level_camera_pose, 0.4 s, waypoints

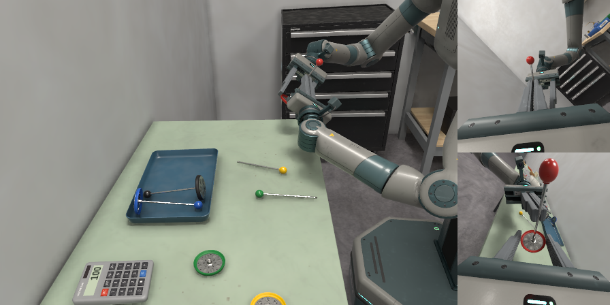R 170 486 1115, -50 34 -80, -78 -58 24, 66. L 216 426 1108, 11 -23 97, 80 60 5, 4. Camera 609, -4 52 85, 100 7 0
R543621529450534420422442524066 L554606527511477597580560505004

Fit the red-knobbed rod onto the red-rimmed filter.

R543621529451534420422443524056 L553606527544502590575555463000
